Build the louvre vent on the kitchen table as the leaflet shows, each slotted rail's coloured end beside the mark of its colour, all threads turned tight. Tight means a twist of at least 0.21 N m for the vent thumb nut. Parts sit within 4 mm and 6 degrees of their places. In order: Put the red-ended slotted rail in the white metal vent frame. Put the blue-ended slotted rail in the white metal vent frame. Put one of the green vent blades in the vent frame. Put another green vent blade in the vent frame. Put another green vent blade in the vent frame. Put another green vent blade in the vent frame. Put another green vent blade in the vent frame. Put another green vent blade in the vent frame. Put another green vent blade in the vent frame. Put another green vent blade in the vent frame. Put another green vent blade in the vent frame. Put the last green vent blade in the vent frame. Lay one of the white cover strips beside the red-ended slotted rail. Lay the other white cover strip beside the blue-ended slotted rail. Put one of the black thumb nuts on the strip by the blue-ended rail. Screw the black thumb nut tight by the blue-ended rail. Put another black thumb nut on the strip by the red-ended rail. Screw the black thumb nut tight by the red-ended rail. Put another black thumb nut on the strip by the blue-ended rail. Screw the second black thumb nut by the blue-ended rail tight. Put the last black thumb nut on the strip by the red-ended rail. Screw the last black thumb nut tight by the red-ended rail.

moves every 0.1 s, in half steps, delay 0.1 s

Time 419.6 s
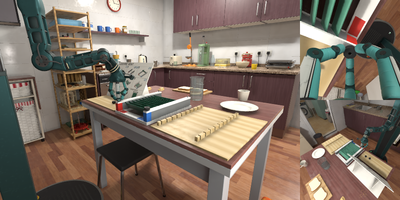C515 R455556479500600500418500443025t500479652i518510652m482510653e378502450

Rt500498500i502501500
R500500500m499501500
hold
R498500501498470501500
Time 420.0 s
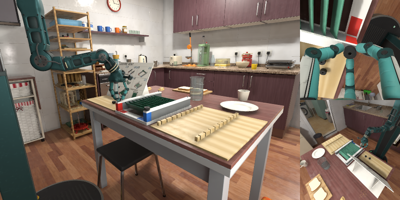C515 R455556479500600500414500450029t500477652i520511652m481511653e377502450

R498500501498430501500m499501500
R499500498500402500500
R502500499501390502500
R503500500501384502500
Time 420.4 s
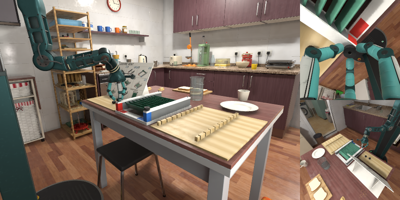C515 R454556479500600499448500415030t500477652i520512652m480512653e380502451

R503500500501384502500
R502500499500384500500t500505500i496498500m505497500
R502500499500384500500
R500500500501432502500t500505500i496498500m505497500
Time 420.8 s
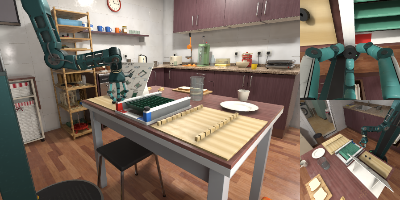C515 R455556479501600500526499404027t500479653i519511652m481511653e392500452

R500500500500520503500t500502499i499499499m503499498
R499500498498588501500t500505497i494497497m508496496
R499500498500612500500t500508496i490494495m512493494
R499500498500616500500t500510495i488493494m513493493
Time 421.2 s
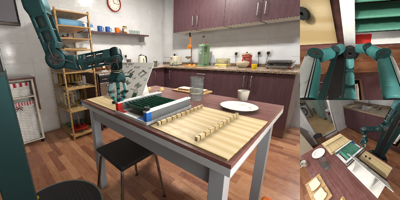C515 R455556479500600499509499400024t500480652i518510652m483510653e393500452

R500500500500616500500t500510496i489494495m512493494
R500500500499614498500t500505498i495497497m506497497
R500498500499610498500t500499500i501500500m499500500
R500498500500576497500i501501500m499501500
